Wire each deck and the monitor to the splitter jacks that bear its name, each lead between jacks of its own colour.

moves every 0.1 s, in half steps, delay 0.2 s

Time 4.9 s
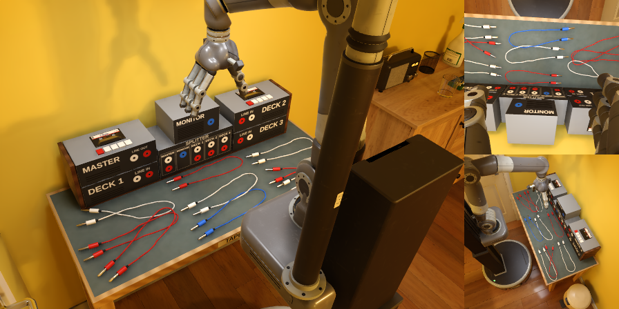C539 R496648497500600500416500446152t500408676i530590678m500590678r470590678e554553421

hold
Ri500503499r500503499
Ri500513494r500513494
Ri500520490r500520490
Ri500528482r500528482
Ri500522485r500522485
Ri500515489r500515489
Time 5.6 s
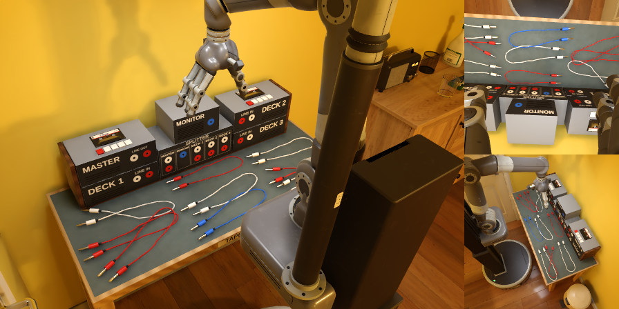C539 R496648497500600500416500446152t500408676i530609669m500590678r470609669e554553421

Ri500508494r500508494
hold
Rt500501500m500499500
R511504505t500509500m500491500
R525512512t500512500m500488500
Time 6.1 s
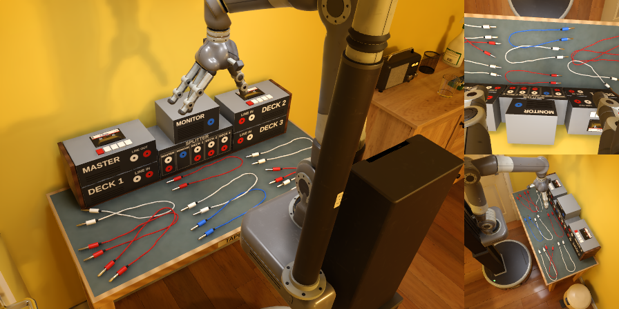C539 R496648497500600500416500446152t500407676i530624658m500590678r470624658e554553421

R525512512t500511500m500489500
R512506507t500509499m500490499
Rt500508499m500489499
R500498500t500507500m500489500
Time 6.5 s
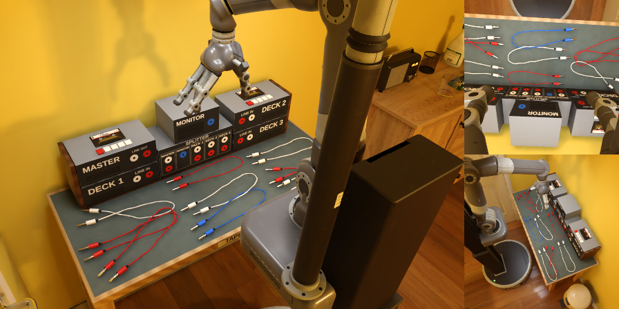C539 R500650499500600500416500446135t500419676i530624658m500577679r470624658e554553421

Rt500507500m500488500
Rt500507500m500488500
Rt500507500m500488500
Rt500508500m500488500
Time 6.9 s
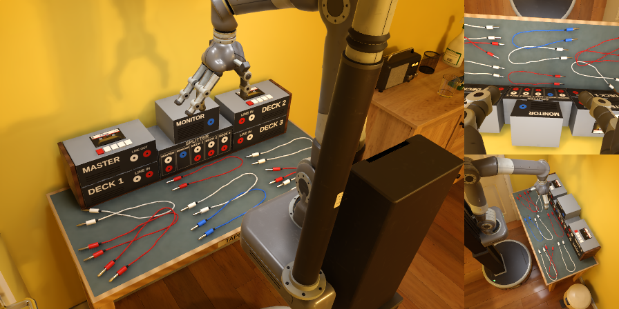C539 R500650499500600500416500446113t500427676i530624658m500564678r470624658e554553421

Rt500508499m500488499
R502502501t500509500m500488495
R504502502500498500500t500510500m500488489
R507504505t500510500m500486483
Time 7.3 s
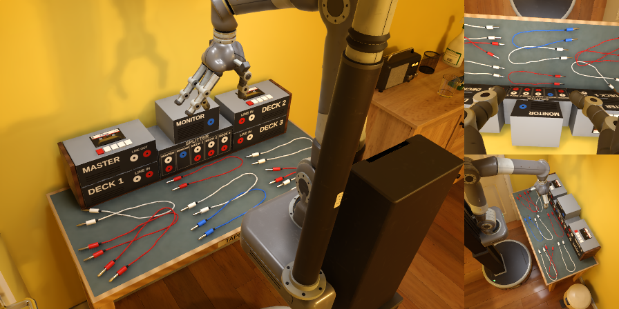C539 R500650499500600500416500446091t500436676i530624658m500549678r470624658e554553421

R510506508499496497500t500510500m500489487
R511510511499494497500t500509499m500490492
R514512514499494497500t500511493m500490498
R517512516499492497500t500512488m500489499
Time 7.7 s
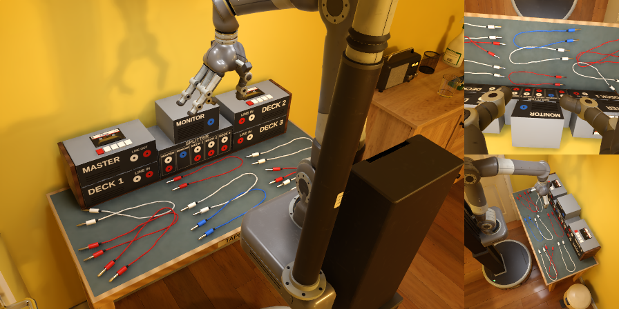C539 R502651501501600500418501443064t500446676i530624658m500533661r470624658e554553423

R521514517499490497500t500512485m500495500
R524518521500490496500t500513487m500495500
R526518521500490496500t500510492
R530518523497488497500t500508496e504502523
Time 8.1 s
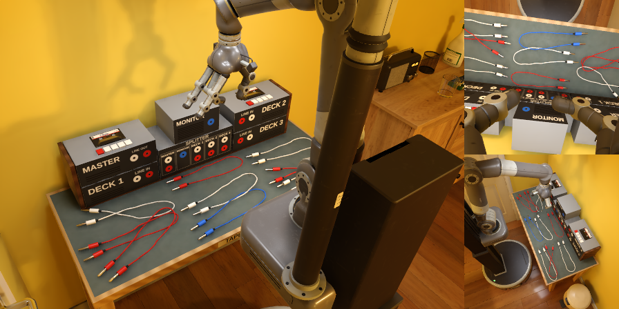C539 R506654504503600499422502438039t500461664i530624658m500523660r470624658e553554426

R532520522497488497500t500505499e508504527
R537524526497486497500t500505501
R541524527496484498500t500507501
R538522524496484498500
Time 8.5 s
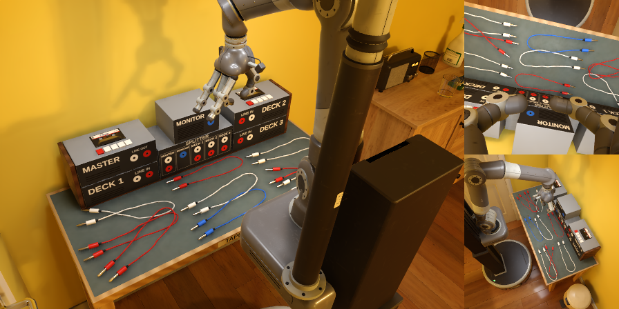C539 R512659509506600497427503432027t500470657i530624658m500521660r470624658e554555431

R538522522496484498500t500501500m500499500e515504528
R541524521496484498500t500503498i500499500m500493497r500499500e522506531
R545522523496484500500t500502500i500501499m500500501r500501499e521506528
R543522522495482502500t500504498i500500499m500495497r500500499e522506526
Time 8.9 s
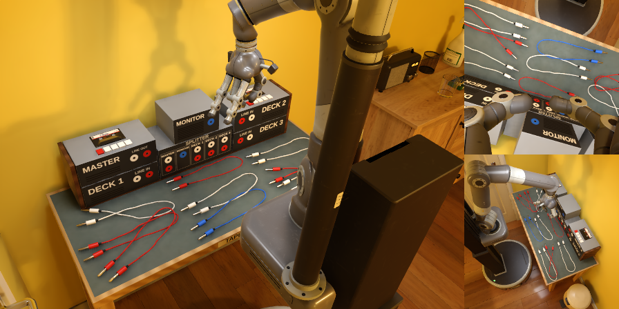C539 R521664514508600495437501423022t500475658i530623658m500520660r470623658e557556438

R541520521497482501500t500501500i500503497m500503501r500503497e523506522
R542520519497484501500i500505496m500503501r500505496e526508521
R543518517497484503500t500499501i500503497r500503497e528508520
R541516517498484506500i500505496r500505496e530506517
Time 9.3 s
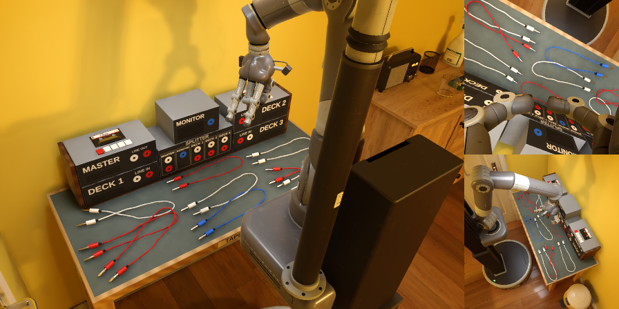C539 R530669519507599493448498415017t500478657i530619662m500517659r470619662e562557443

R541514515498486504500e531506515
R540514512498486504500e531508513
R538512513498486504500e530508510
R536510513500486504500e529508508
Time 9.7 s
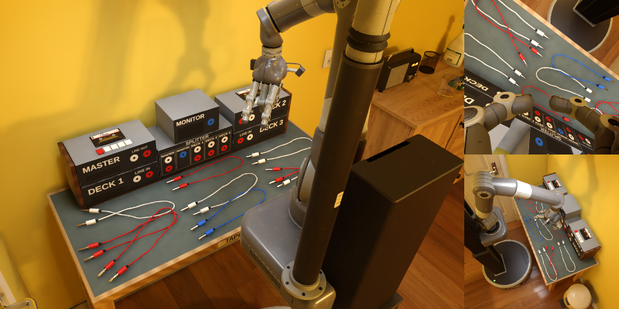C539 R540672523505599491458494409020t500477658i530624657m500520660r470624657e569559447

R534508512500488504500e530506506
R533508509500488504500e528506505
R530506510500490504500e527506502
R527506507500490504500e525506502
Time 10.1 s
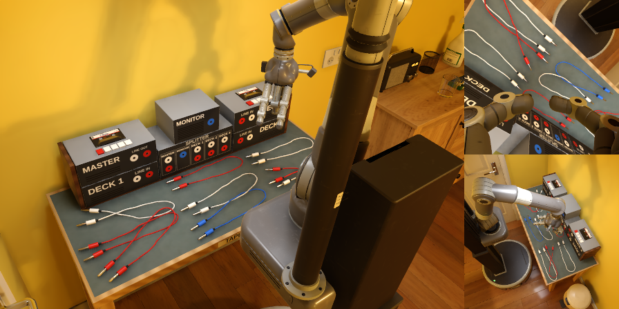C539 R548674525502600491468493405020t500477658i530625657m500521660r470625657e576560448

R524504505501492503500e522504500
R521502506503494503500e520504499
R516502504501494503500e518504499
R514502503501494503500e513504499
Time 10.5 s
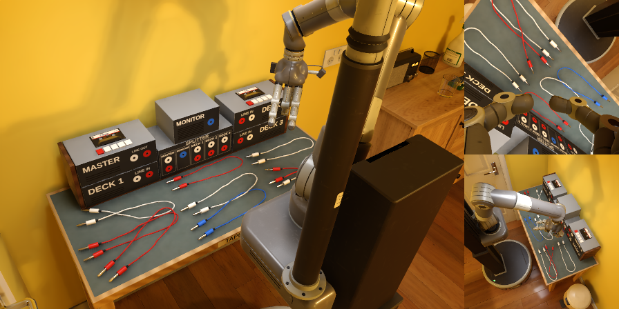C539 R553676527500600492475492403020t500477658i530625657m500521660r470625657e581562449

R509502504502496501500e509502499
R508500501
hold
R500500500
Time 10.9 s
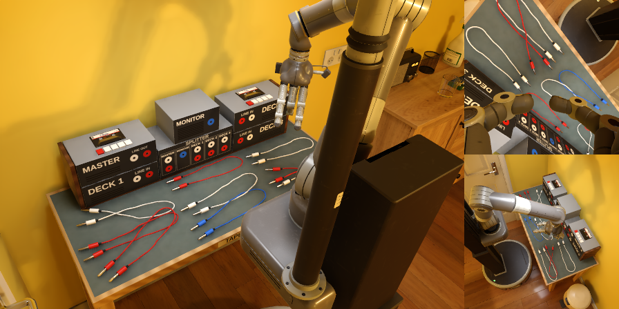C539 R556676528499600493479493402020t500477658i530625657m500521660r470625657e583562448

hold
hold
hold
R499518502500496500500
R498540504500492500500
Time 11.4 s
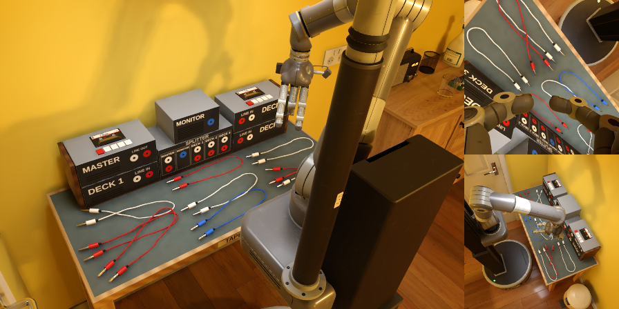C539 R556676528499600493479493402020t500477658i530625657m500521660r470625657e583562448

R500566506499488502500
R501584507499486502500
R501600509500484500500
R498610510503482499500
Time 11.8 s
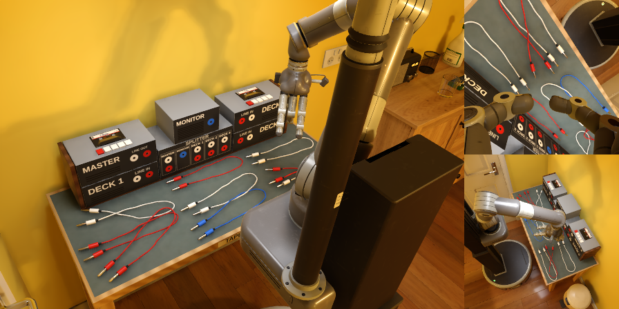C539 R556690529499600492487492401020t500477658i530625657m500521660r470625657e588568457

R497614512502480501500
R498612510502480501500
R500602511502482501500
R499586508502484501500
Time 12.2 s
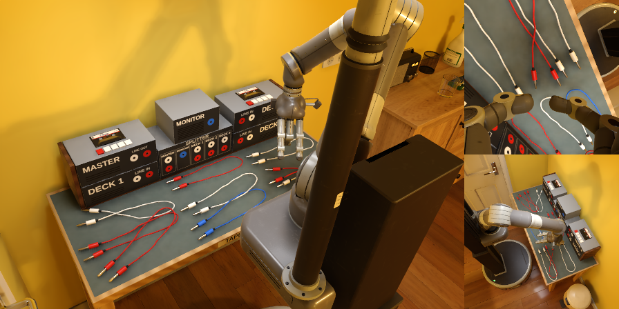C539 R556712531500600492500492400020t500477658i530625657m500521660r470625657e592576469

R500564506503488499500
R501544503503492499500e505528526
R499522502
hold
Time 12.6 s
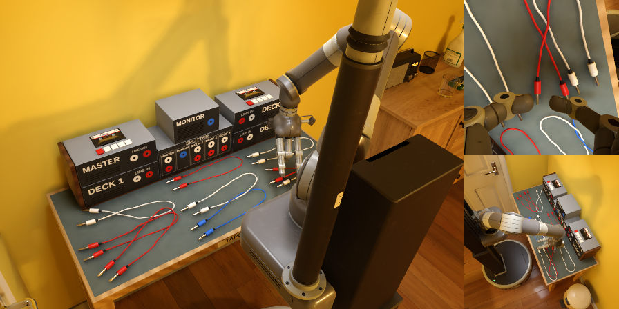C539 R556730533500600493512493401020t500477658i530625657m500521660r470625657e594589482

hold
hold
R500514500
R498530499500498500500
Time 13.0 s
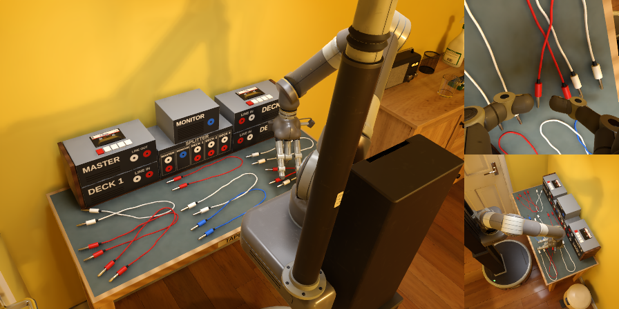C539 R556731533500600493512493401020t500477658i530625657m500521660r470625657e594590483

R498542499
R497546501500498500500
R498540499
R500532500501498498500
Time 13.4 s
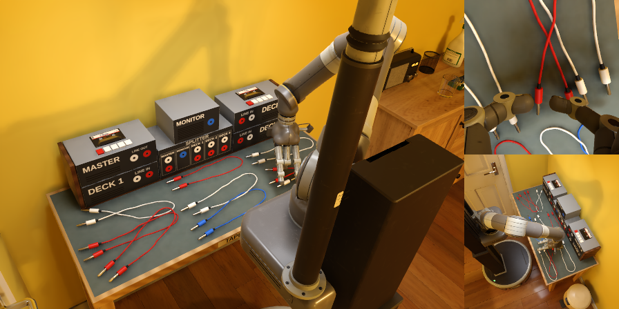C539 R556740533500600493514493401020t500477658i530625657m500521660r470625657e593595487

R500524500
R498514499
R501506498
hold
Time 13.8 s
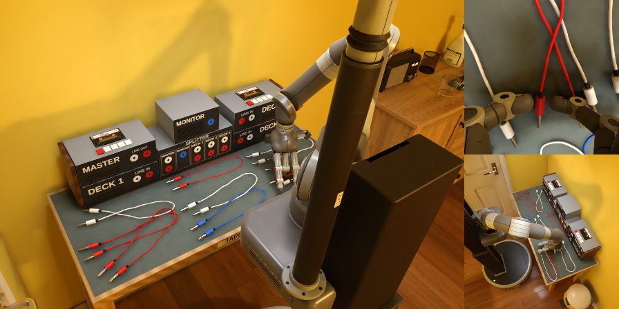C539 R555745533501600493514493401020t500477658i530625657m500521660r470625657e592598490

R500500500
hold
Rt500505500m500496500
Rt500506500m500495500
Rm500495500
Rt500504500m500495500
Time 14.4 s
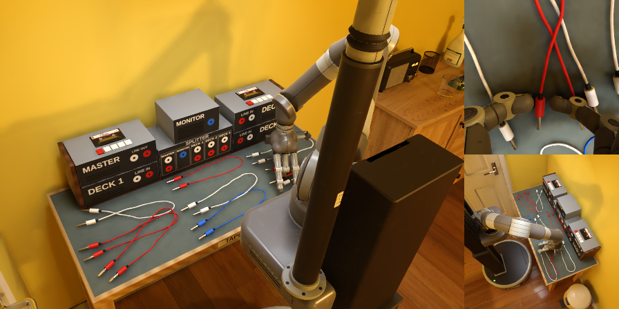C539 R555745533501600493514493401017t500479658i530625657m500519660r470625657e592598490

Rt500503500m500495500
Rt500503500m500495500
Rt500499499m500499499
Rt500501498i500498502m500495497r500498502
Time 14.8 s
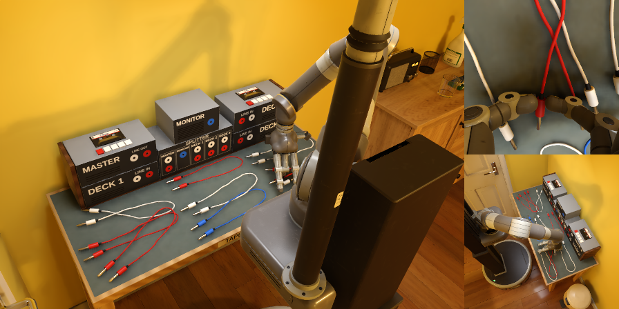C539 R555745533501600493514493401007t500483658i530625657m500514661r470625657e592598490

Rt500503498i500496503m500494497r500496503
R500498500
R500492500i500497502r500497502
R500482500t500504498i500496503m500494497r500496503
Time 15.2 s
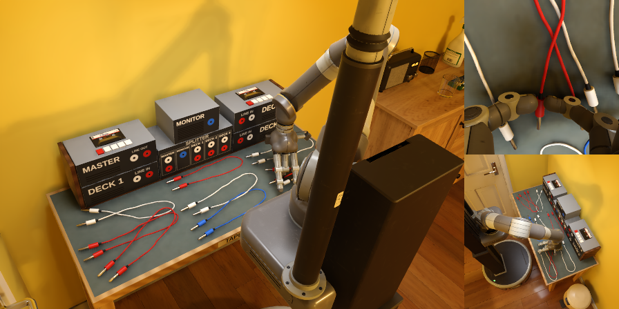C539 R555745533501600493514493401007t500483658i530622659m500513660r470622659e592598490

R498474499500502500500t500505498i500495504m500493497r500495504
R494464500500506500500m500492496
R485456500500512500500t500506497i500496503m500491495r500496503
R468462500500524500500
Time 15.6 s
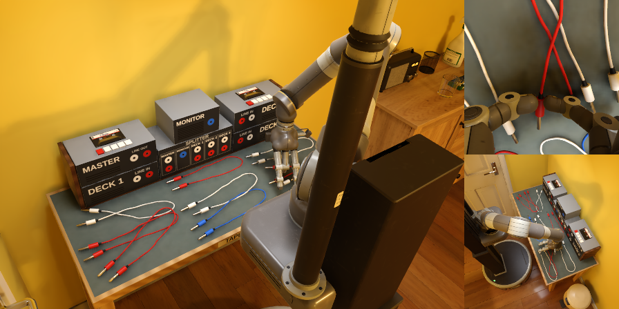C539 R555742533501600493514493401006t500483658i530618662m500513660r470618662e592596488

R452474500500536500500t500507496i500497502m500489494r500497502
R441484502500546500500
R435490501500552500500t500508496i500497502m500488493r500497502
R433494501500554500500
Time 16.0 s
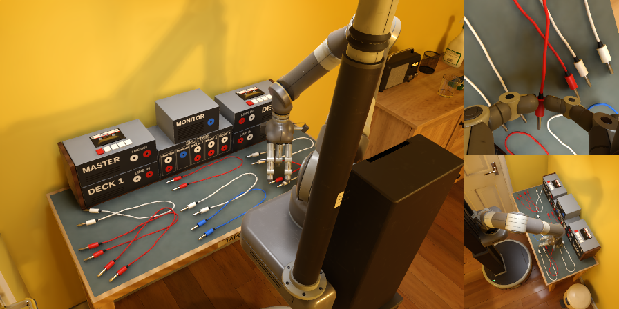C539 R547733533500600494491494401006t500483658i530614665m500513660r470614665e586590486

R431494500502554501500t500509495i500497502m500486492r500497502
R431492500502554501500
R432492498500554500500i500497502m500485491r500497502
R433494501500554500500t500510494m500484491e455498503
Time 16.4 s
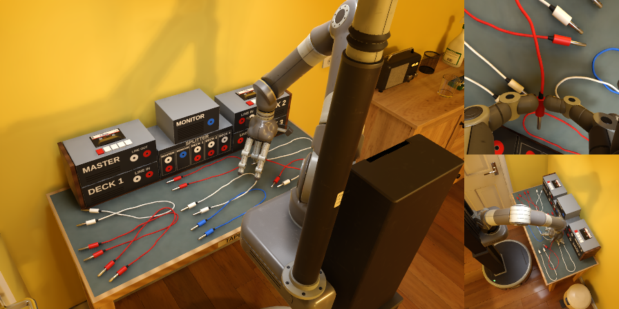C539 R534732533498600495456494410006t500483658i530612667m500513660r470612667e578589488

R434496503500552500500
R448504507500538500500t500511494i500498502m500483490r500498502
R461516510502524501500t500511493i500497502m500482489r500497502
R476520512502512501500
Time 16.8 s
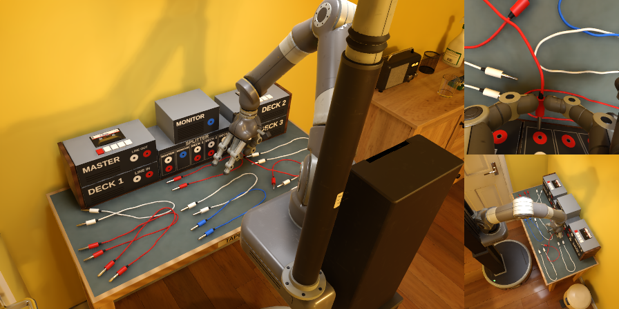C539 R517731534496600496421494439006t500483658i530609668m500513661r470609668e565588489

R487518510t500512493i500497502m500481488r500497502
R495510507
Rt500513492i500498501m500479487r500498501
hold
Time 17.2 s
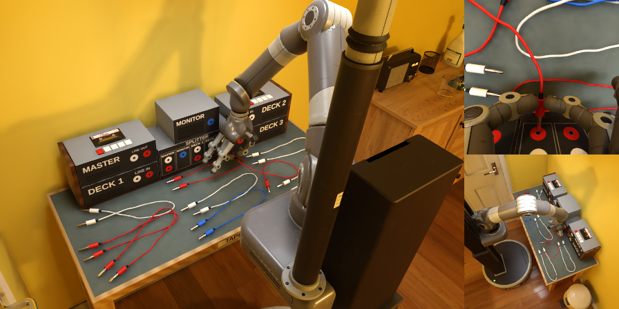C539 R512735536496600497416495445006t500483658i530606671m500513661r470606671e561592492

Rt500514491i500498501m500478486r500498501
Ri500498501m500477485r500498501
hold
R498500504498500499500t500515490i500497501m500476484r500497501
